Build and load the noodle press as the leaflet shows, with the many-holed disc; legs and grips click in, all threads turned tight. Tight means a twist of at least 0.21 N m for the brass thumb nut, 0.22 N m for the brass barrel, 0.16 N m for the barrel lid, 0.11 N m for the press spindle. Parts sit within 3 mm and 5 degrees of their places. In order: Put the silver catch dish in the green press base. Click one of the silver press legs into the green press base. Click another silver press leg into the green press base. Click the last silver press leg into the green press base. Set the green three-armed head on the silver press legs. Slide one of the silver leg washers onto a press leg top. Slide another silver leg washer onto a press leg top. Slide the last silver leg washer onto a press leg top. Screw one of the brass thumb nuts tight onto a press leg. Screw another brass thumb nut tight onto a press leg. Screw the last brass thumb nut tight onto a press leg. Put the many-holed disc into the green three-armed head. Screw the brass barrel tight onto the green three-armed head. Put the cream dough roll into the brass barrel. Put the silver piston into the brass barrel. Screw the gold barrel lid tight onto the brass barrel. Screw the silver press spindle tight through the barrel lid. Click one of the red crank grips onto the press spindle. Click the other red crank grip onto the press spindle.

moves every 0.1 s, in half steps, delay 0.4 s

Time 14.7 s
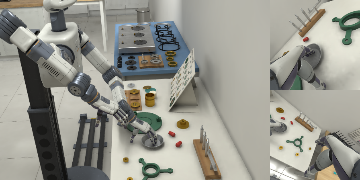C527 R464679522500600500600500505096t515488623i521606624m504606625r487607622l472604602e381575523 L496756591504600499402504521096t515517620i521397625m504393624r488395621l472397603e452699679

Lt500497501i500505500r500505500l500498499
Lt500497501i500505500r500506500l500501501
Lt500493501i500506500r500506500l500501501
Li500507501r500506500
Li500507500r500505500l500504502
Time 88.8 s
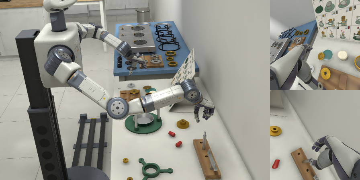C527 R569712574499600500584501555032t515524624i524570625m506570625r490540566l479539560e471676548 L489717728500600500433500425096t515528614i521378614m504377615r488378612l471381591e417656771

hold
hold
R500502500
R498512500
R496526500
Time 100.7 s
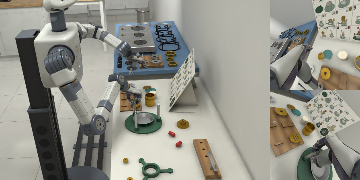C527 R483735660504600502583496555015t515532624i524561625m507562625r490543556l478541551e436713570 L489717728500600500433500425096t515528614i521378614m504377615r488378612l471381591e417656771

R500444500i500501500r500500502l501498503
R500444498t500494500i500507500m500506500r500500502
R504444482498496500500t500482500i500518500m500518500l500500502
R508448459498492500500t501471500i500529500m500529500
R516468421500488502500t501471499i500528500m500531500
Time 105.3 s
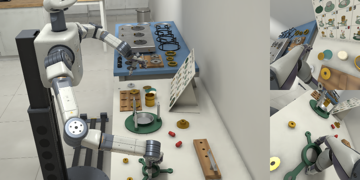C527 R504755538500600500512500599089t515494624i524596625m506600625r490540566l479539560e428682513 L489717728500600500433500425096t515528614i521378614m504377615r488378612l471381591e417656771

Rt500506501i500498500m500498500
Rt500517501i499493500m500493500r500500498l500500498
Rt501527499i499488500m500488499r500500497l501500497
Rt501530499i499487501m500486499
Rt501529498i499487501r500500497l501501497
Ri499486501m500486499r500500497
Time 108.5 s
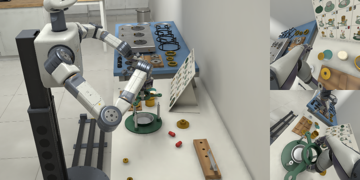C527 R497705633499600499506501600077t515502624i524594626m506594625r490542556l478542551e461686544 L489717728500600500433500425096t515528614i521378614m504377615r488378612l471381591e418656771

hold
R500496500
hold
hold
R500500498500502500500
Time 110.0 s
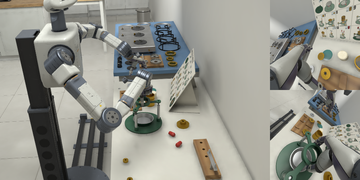C527 R496720641499600500506500600077t515502624i524594626m506594625r490542556l478542551e458693549 L489717728500600500433500425096t515528614i521378614m504377615r488378612l471381591e417656771

R500508500
R500508500
R500506500
R500506500
R498506502
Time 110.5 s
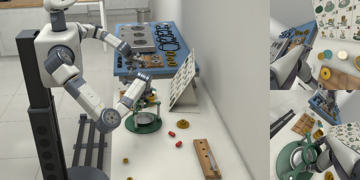C527 R496723641499600500506500600077t515502624i524594626m506594625r490543556l478542551e457693549 L489717728500600500433500425096t515528614i521378614m504377615r488378612l471381591e417656771

hold
R498500500
hold
hold
Lm500502501
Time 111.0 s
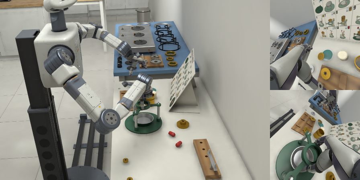C527 R496726641500600500506500600077t515502624i524594626m506593625r490543556l478542551e456694549 L489717728500600500433500425096t515528614i521378614m504377615r488378612l471381591e417656771

Lt500497503i498504504m500515503r500508503l500501501
Lt500492506i496510507m501555495r500543504l501521513
Lt499487508i495514509m502570474r501575481l505558511
Lt500487507i496513507m502558461r502569456l507575483
Lr502539452l505556457
Lr501510472l502523460
Lm500502493r501501494l501502480
Lm500501495r500500498l501500497
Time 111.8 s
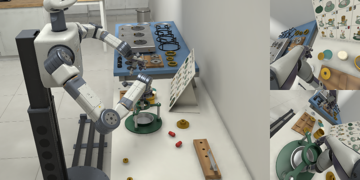C527 R496726641500600500506500600077t515502624i524594626m506594625r490543556l478542551e456694549 L489717728500600500433500425096t515522619i517387620m504428611r488421615l473405605e417656771

R500502500t502523499i498488500m501488499 L500502500t500491502i500504501r500500497l501500497
Rt501509500i499496500m500496500 L494510497500502500500t500483501i500512501r500500497
R500498500500502500500t500499500i500501500m500501500 L487520493500506500500t500484499i500512500
Rt500497500i500503500m500503500 L483528490500510500500t500488495i500508499
Rt500496500i500505501m500505500 L483532488500512500500t500490489i500508489
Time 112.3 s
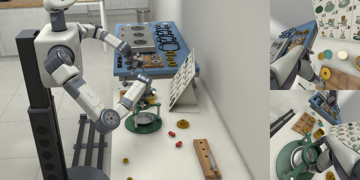C527 R496726641500600500506500600077t515502624i524594626m506594625r490543556l478542551e456694549 L489717728500600500433500425072t515513623i515396624m506456577r490460569l478461562e417656771

R500498500t500489499i500509499m500510500r500500503l500499501 L481534488500516500500t501489484i501512482
R500496500t500491499i500506499m500507500r500499504l500498505 L479538488500518500500t501490487i501511484
R500494500t500495500i500501500r500498507l500499504 L475542487500520500500t501488492i501509491
R500490500l500499503 L473542485500524500500t500490497i501510498
R500482500i500501500m500499500r500500503l501498503 L472542483500526500500t500495499i500505499
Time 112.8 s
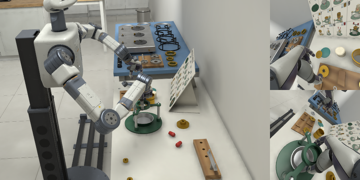C527 R496726641500600500507500600084t515498624i524598626m506597625r490543556l478542551e456694549 L486722726500600500429500430043t515492620i515412624m506456575r490460566l479461560e416657772

R500474498r500500502l501498503 L472542483498526500500i501505500
R501456490i500501500r500500502 L470540483498524500500i500503500
R501440476498502500500 L471536485500522498500
R500446440500504500500l500501501 L473534485500518498500t501497500
R498468403500504500500r500499501 L475530485500516500500t500499500i500502499m500500499r500500499l500500499
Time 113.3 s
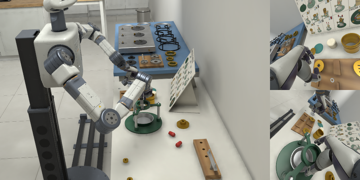C527 R496723641500600500507500600096t515490624i524602626m506603625r490541563l478539556e457694549 L480733722500600501416500446018t517476606i517430608m506456575r490460566l479461560e411658772

R498488381500506500500l500501501 L478528484500514500500t500498500i500501500r500500499l501500500
R499500371500508500500 L481526486500510500500i500502500
R499506371500508500500 L487528493500506500500t500499500i500500501m500500501r500500501
R499508371500506502500 L494528497500504500500m500500501
R501510375500506502500 L498526500i500499500
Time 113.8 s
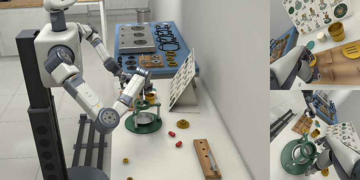C527 R496711629500600500509500600096t515490624i524603625m506603625r490541565l479539558e456688539 L472743718500600500407500463016t517475606i517432608m506456574r490460566l479461560e408659772

R501512371498508500500 L500522500
R501514373498508500500 L500514500
R499514375500506500500
R500512387500506500500 L500500500
R500510401
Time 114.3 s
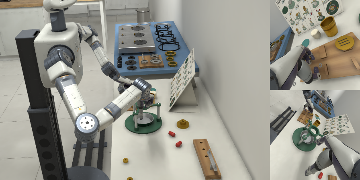C527 R496712594500600500516500599096t515491624i524603625m506603625r490540566l479539559e437678514 L469751716500600500405500469015t517474606i517433608m506456574r490460566l479461560e408662771

R500508420500504502500 L500500500
R501506434
R500504462
R499502486498500500500
hold
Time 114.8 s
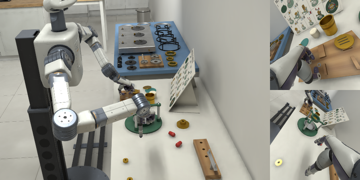C527 R496715563501600500522500598096t515491624i524603625m506603625r490540566l479539559e422664501 L469752716500600500405500469015t517474606i517432608m506456574r490460566l479461560e408663771

hold
L500512500498502500500
L500524500
L500526500e509510495
L500522500
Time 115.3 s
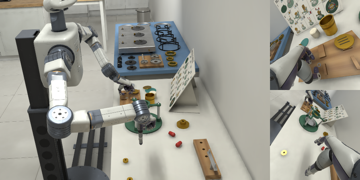C527 R496716553500600500523500597096t515491624i524603625m506603625r490540566l479539559e419661499 L469752716500600500405500469015t517474606i517432608m506456574r490460566l479461560e408663771

L500514500
L500508500
L500504500
hold
hold
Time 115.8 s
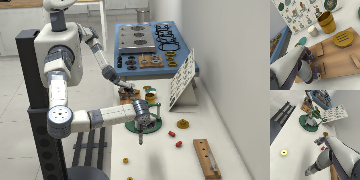C527 R496716553500600500523500597096t515491624i524603625m506603625r490540566l479539559e419661499 L469757716500600499405500470015t517474606i517432608m506456574r490460566l479461560e409665770

hold
hold
L500502500502498500500
hold
L500502500
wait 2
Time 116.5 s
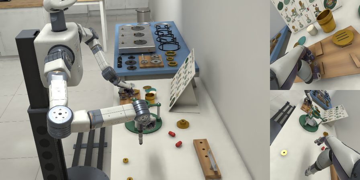C527 R496716553500600500523500597096t515491624i524603625m506603625r490540566l479539559e419661499 L469758716500600500405500469015t517474606i517432608m506456574r490460566l479461560e409666770

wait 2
L500504500
L500502500
hold
Lt501495500i500504501
hold
Li500505500
Li500505500
Lt500499500i501505500
L498502500t500499500i501505500
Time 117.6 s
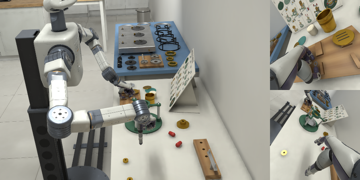C527 R496716553500600500523500597096t515491624i524603625m506603625r490540566l479539559e419661499 L469759716500600500405500469014t517473606i517433607m506456574r490460566l479461560e409666770

Lt500498500i501505500
Lt500497500i500504500
Lt500496500i500504500
Lt500500499i500501500
Lt500498498i500503498m500500498r500500498l500500498
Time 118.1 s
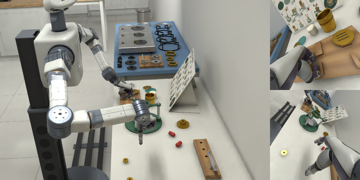C527 R496716553500600500523500597096t515491624i524603625m506603625r490540566l479539559e419661499 L469759716500600500405500469005t518468606i519440607m506456574r490460566l479461560e409666770

Lm500500497r500500497l500500497
Lt501496498i501504498m500500497
Lm500500497r500500497l500500497
Lm500500497r500500497
Lm500500497l501500498
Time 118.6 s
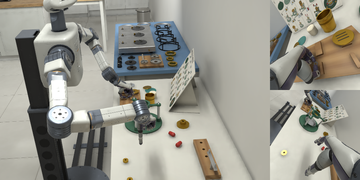C527 R496716553500600500523500597096t515491624i524603625m506603625r490540566l479539559e419661499 L469759716500600500405500469003t517467606i518442607m506456573r490460565l479461559e409666770

Lm500500497r500500497l501499498
L500498500
L500486500m500500497r500499498l500499498
L504468496500502500500
L514452483500508500500
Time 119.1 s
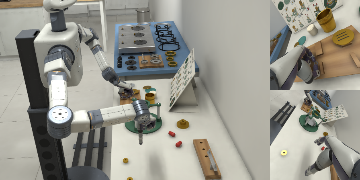C527 R496716553500600500523500597096t515491624i524603625m506603625r490540566l479539559e419661499 L469759716500600500405500469003t518467606i519442607m506456569r490460561l479461555e409666770

L524442466500514500500t499497498m500499499r499499499l500499499
L540440444500522500500
L554442423500528500500
L562444410500534502500r500499499
L564444404498540500500e571518471
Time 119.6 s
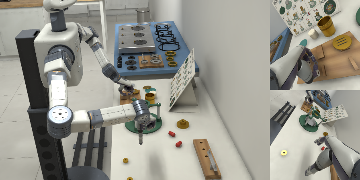C527 R496716553500600500523500597096t515491624i524603625m506603625r490540566l479539559e419661499 L471751714500600500404500473003t518467606i519442608m506456565r490459559l479459553e409664771

L566446404498544500500
L567446402500546500500
L567448400500546500500
L567450402498544500500
L569450401498544500500
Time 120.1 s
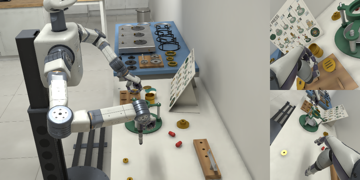C527 R496716553500600500523500597096t515491624i524603625m506603625r490540566l479539559e419661499 L486736692500600500400500503003t518467606i519441608m506455565r490458557l478458552e422668766

L569454403500542500500e589486439
L567460402500538500500e587480433
L564468404498534500500
L555490419498526500500
L545510434498518498500
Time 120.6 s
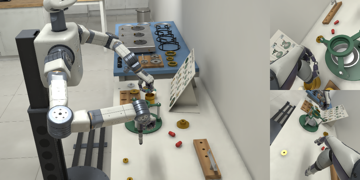C527 R496716553500600499523501597096t515491624i524603625m506603625r490540566l479539559e419661500 L504722665499600500410499544003t518467606i519441608m506455565r490458557l478458552e445669753

L524530464500510498500
L507540489500506498500
L500532500
hold
hold
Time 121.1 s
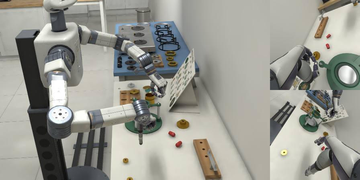C527 R496716553500600500523500597096t515491624i524603625m506603625r490540566l479539559e419661499 L519719643499600500424500565003t518467606i519441608m506455565r490458557l478458552e463667735

hold
R500500500 L500502500
L502506500
L502510500
L502510502
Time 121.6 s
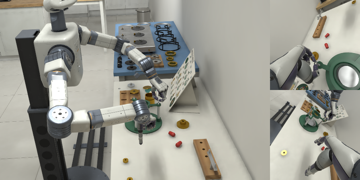C527 R496716553500600500523500597096t515491624i524603625m506603625r490540566l479539559e419661499 L519724643500600500425500566003t518467606i519441608m506455565r490458557l478458552e464670733

L502508500
hold
L498502498
hold
L496500500
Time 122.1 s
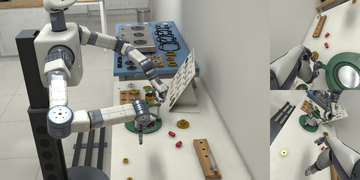C527 R496716553500600500523500597096t515491624i524603625m506603625r490540566l479539559e419661499 L520725643500600500425500566003t518467606i519441608m506455565r490458557l478458552e463670733

L498500502
L500502504
L504502502
hold
L502500496t500498499
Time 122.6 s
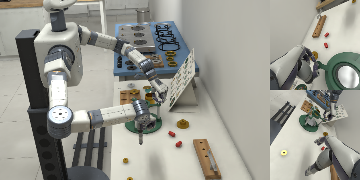C527 R496716553500600500523500597096t515491624i524603625m506603625r490540566l479539559e419661499 L519726643500600500425500566003t518467606i519441608m506455565r490458557l478458552e463671732

hold
L498502498
L498502500
L498502502
L500502502
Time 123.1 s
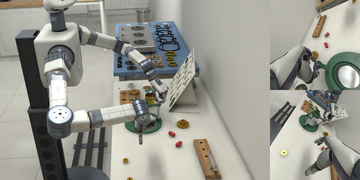C527 R496716554500600500523500597096t515491624i524603625m506603625r490540566l479539559e419661499 L520726643500600500425500566003t517467606i519442608m506455565r490458557l478458552e463671732

L500504500
L502508500
L502510500
L500510500
L500510500
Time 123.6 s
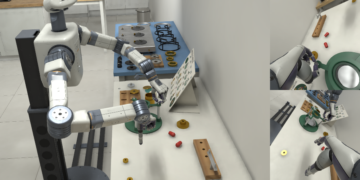C527 R496716553500600500523500597096t515491624i524603625m506603625r490540566l479539559e419661499 L519727643500600500425500566003t518467607i519442608m506455565r490458557l478458552e463671733

L500508500
hold
hold
hold
Lt500499500i500501500
